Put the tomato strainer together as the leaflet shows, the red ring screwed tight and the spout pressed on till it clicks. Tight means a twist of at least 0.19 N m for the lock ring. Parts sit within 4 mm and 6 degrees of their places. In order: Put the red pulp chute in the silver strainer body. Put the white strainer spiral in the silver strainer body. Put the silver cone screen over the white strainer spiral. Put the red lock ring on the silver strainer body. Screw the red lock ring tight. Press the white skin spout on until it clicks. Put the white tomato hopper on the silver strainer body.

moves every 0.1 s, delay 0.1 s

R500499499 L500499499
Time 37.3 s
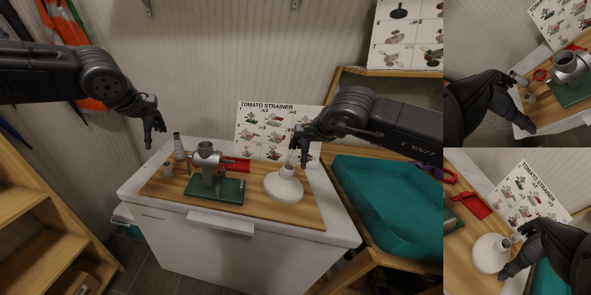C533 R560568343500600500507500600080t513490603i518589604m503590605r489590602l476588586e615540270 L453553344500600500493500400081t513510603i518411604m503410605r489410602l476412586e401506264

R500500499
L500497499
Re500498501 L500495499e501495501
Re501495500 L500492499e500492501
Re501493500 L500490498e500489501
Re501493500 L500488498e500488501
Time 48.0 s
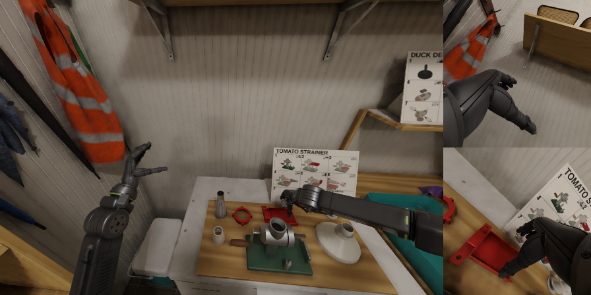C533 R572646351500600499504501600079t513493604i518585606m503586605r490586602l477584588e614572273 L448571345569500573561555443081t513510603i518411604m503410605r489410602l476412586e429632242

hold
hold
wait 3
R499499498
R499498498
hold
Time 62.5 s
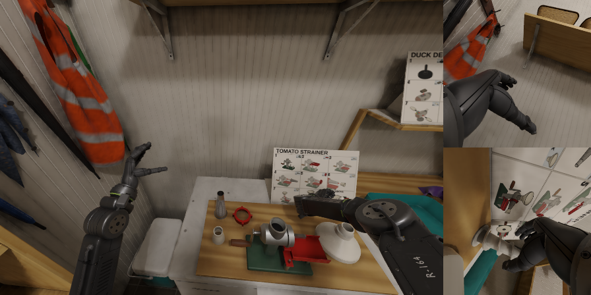C533 R630649357591535477524499597056t512506605i518574606m503574605r489574602l477575591e592580291 L448571345569500573561555443081t513510603i518411604m503410605r489410602l476412586e429632242

R509506497t500508500i500496500m500497500
R505504498t500496500i500501500m500501500
R502501498
Rm500501500
hold
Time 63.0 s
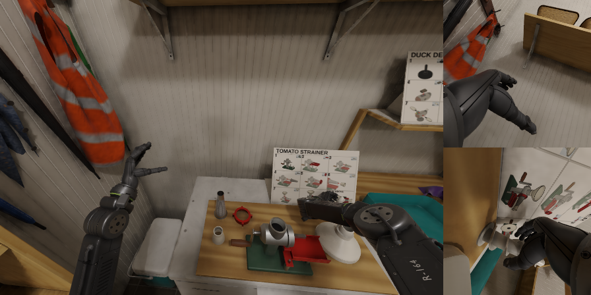C533 R633652357591535478524499597052t513507605i518572606m503573605r489573602l477575591e592582290 L448571345569500573561555443081t513510603i518411604m503410605r489410602l476412586e429632242

hold
Rt500502500i500498500m500497500r500497500l500496500
Rt500504500i500496500m500495500r500495500l500494500
Ri500496500m500495500r500495500l500494500
Rt500504500i500495500m500495500r500495500l500494500
Rt500504500i500495500m500495500r500495500l500494500
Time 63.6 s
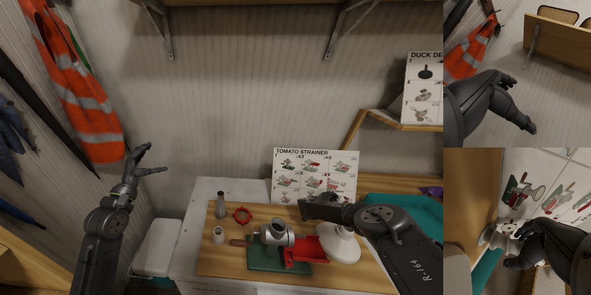C533 R634652356591535478524499597045t513510605i518568606m503567605r489568602l477568592e592582290 L448571345569500573561555443081t513510603i518411604m503410605r489410602l476412586e429632242

Ri500495500m500495500r500495500l500494500
Rt500504500i500494500m500495500r500495500l500494500
Rt500504500i500494500m500495500r500495500l500494500
Rt500504500i500494500m500495500r500495500l500495500
Rt500505500i500494500m500499500r500495500l500495500
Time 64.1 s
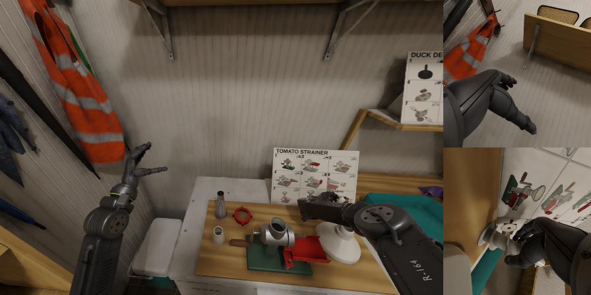C533 R634652356591535478524499597031t513516605i518559606m503560605r489560602l477558592e592582290 L448571345569500573561555443081t513510603i518411604m503410605r489410602l476412586e429632242

Rt500505500i500494500m500501500r500495500l500495500
Rt500506500i500494500r500495500l500495500
Rt500506500i500494500r500495500l500495500
Rt500506499i500497499m500498500r500496500l501500500
R500499499t501515496i500493497m500496499l501499500
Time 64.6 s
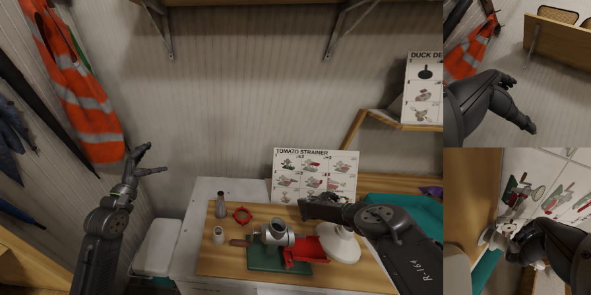C533 R633652357591535478524499597025t513519605i518553606m503560605r489552602l476553592e592582290 L448571345569500573561555443081t513510603i518411604m503410605r489410602l476412586e429632242

Rt502523492i499489495m500494498
Rt502523492i499488495m500495498
Rt502523492i499486495m501494498r500498500l501497499
hold
R499495499
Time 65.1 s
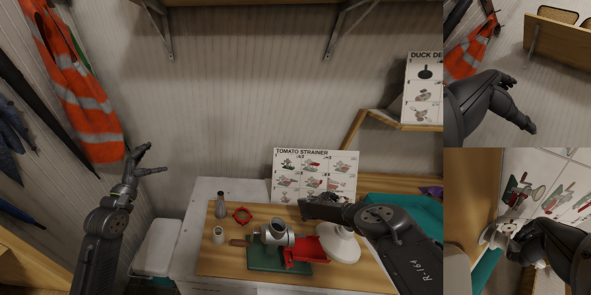C533 R634652357591535478524500597021t513522604i517553605m504558605r489550602l477554592e592582290 L448571345569500573561555443081t513510603i518411604m503410605r489410602l476412586e429632242

R500490499m500495499l500498500
R500485499
R500482499
R500481498
R500481499
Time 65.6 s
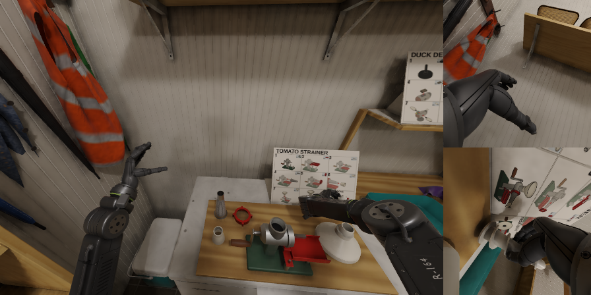C533 R634646356591535478524499597021t514522604i517554605m503558605r489550602l477553592e595577290 L448571345569500573561555443081t513510603i518411604m503410605r489410602l476412586e429632242

R499487499
hold
R499497499
hold
hold
R498493498501499503500
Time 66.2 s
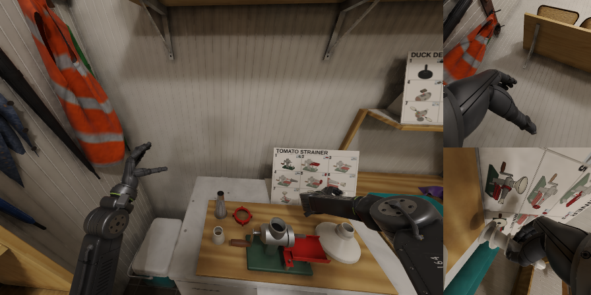C533 R633643356591535478524499597021t514522604i517554605m503558605r489550602l477553592e596574289 L448571345569500573561555443081t513510603i518411604m503410605r489410602l476412586e429632242

R496487498501499507500t500522492i500485495l501497499
R494482497502498512500
R491481496503498515500
R485480493503498519500
R479480491504498523500
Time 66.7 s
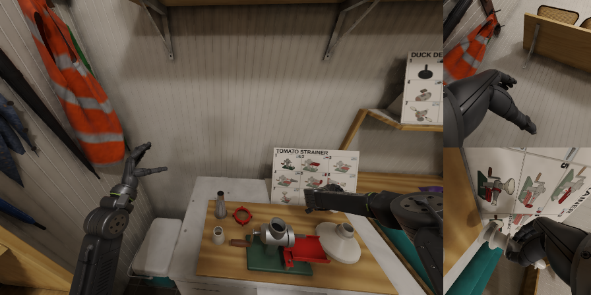C533 R631638356585548481522500598021t514522604i518553605m503557605r489550602l477552591e605565285 L448571345569500573561555443081t513510603i518411604m503410605r489410602l476412586e429632242

R470481487504498528500l500499500
R463483484505498531500
R459487479505498534500
R457490474506498535500
R460492467506497536500
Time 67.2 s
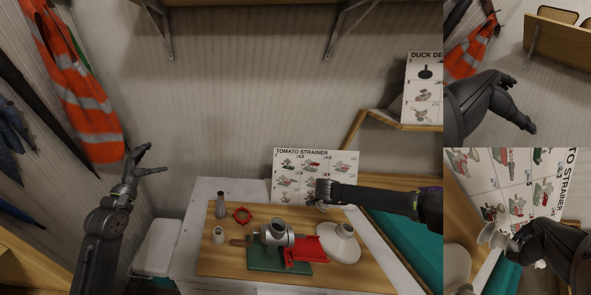C533 R615632350556582488517502598020t514522604i519553605m503557605r489550602l476553592e617557271 L448571345569500573561555443081t513510603i518411604m503410605r489410602l476412586e429632242

R464492460506496536500
R471492450506494535500l501497499
R476491443507494534500
R481491442507494532500
R485492445507494530500
